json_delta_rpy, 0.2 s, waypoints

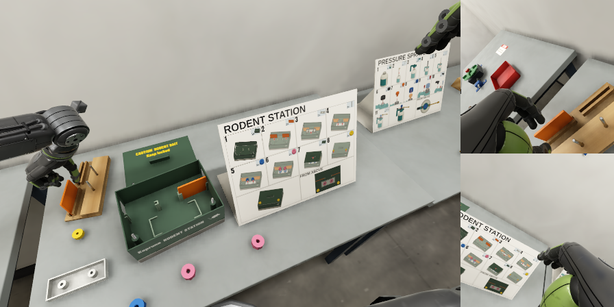R 318 -375 477, 0 0 -100, 100 0 0, 96, tips 15 -12 123, 21 106 124, 4 106 125, -13 107 122, -28 104 102. L 516 346 129, 0 1 -100, -9 -100 -1, 27, tips 15 -26 125, 23 -68 125, 6 -68 125, -10 -40 66, -21 -39 59. Base. Camera 99 -16 626, 64 -13 -76, -20 -98 0

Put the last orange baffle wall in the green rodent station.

{"right": {"position": {"x": 0.1, "y": 0.5, "z": 0.2}, "rotation": {"roll": 0.0, "pitch": 0.1, "yaw": 0.0}}, "left": {"position": {"x": 3.7, "y": 28.8, "z": -15.0}, "rotation": {"roll": 0.0, "pitch": 0.1, "yaw": 5.0}, "grip": 0.29, "thumb": {"thumb_x": -0.1, "thumb_y": 0.0, "thumb_z": 0.0}, "index": {"index_x": 0.0, "index_y": -0.1, "index_z": 0.0}, "middle": {"middle_x": -0.1, "middle_y": 0.3, "middle_z": -0.2}, "ring": {"ring_x": 0.0, "ring_y": 0.1, "ring_z": 0.0}, "little": {"little_x": 0.2, "little_y": -0.6, "little_z": -0.7}}, "base": {"forward": -0.1, "left": 0.1, "turn_left": 0.0}}
